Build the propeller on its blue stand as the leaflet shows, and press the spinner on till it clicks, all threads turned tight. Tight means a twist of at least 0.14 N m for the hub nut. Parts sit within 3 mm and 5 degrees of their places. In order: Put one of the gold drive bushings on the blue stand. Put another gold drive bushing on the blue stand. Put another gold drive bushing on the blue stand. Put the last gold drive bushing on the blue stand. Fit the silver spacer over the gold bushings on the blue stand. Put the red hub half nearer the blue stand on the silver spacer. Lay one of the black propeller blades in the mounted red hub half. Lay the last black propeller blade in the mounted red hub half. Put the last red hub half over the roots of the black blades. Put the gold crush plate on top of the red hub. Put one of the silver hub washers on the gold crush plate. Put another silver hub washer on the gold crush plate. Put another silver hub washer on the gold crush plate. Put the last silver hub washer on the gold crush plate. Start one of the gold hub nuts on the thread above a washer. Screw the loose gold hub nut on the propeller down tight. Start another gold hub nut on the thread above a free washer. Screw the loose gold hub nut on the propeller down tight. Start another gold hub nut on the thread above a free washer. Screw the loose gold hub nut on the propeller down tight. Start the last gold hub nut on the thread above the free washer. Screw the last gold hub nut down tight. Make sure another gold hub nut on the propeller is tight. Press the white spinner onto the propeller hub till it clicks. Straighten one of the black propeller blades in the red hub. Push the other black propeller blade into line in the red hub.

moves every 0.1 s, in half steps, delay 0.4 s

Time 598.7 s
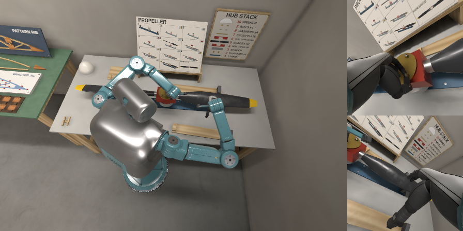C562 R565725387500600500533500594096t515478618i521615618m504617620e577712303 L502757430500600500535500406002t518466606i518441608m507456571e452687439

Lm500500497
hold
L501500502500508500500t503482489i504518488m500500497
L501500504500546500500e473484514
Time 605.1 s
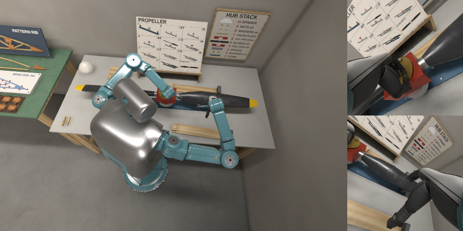C562 R566726387500600500533500594096t515478618i521615618m504617620e577713303 L503757430500600500501500400000t517463604i519444607m506457570e446684443

L497502503498504501500
L494502502499528502500t501483491m500499498
L494502500501548502500
L494502500502536499500
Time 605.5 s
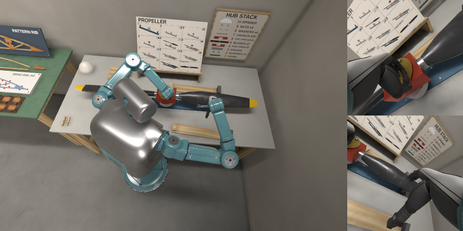C562 R566726387500600500533500594096t515478618i521615618m504617620e577713303 L503757430500600501497501400000t518463604i519443609m506457566e446683443

hold
hold
L494502500501528504500e481492508
L494502502501552504500
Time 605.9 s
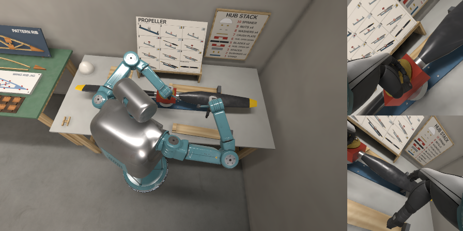C562 R566726387500600500533500594096t515478618i521615618m504617620e577713303 L503757430500600500479500402000t519463604i518443609m506456564e442683445

L494502502502540501500
hold
hold
Lt499484492i505520485m500499499
